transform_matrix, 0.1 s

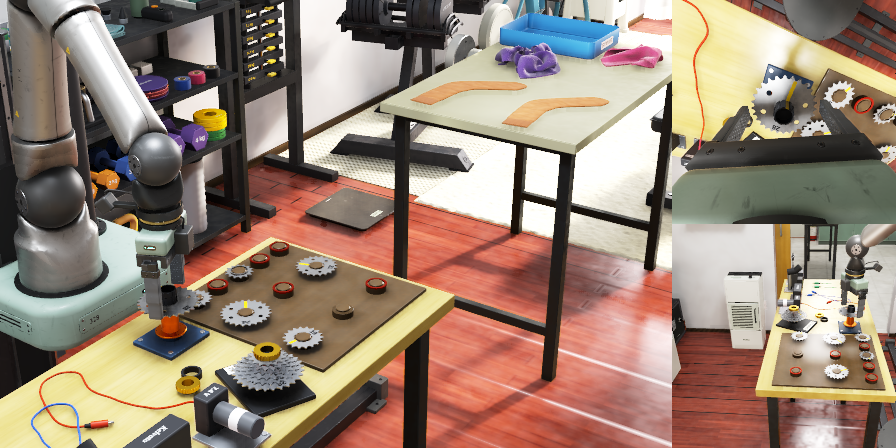R 372 -66 78, 0 0 -100, -44 90 0, 101. Camera 1442 -1097 900, -53 73 -43, 81 58 -1
matrix: -0.897 -0.442 0.001 0.372 -0.442 0.897 -0.004 -0.066 0.001 -0.004 -1.000 0.078; gripper: 0.101

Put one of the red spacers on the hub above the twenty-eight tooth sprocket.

matrix: -0.915 -0.403 0.000 0.371 -0.403 0.915 0.000 -0.064 0.000 0.000 -1.000 0.101
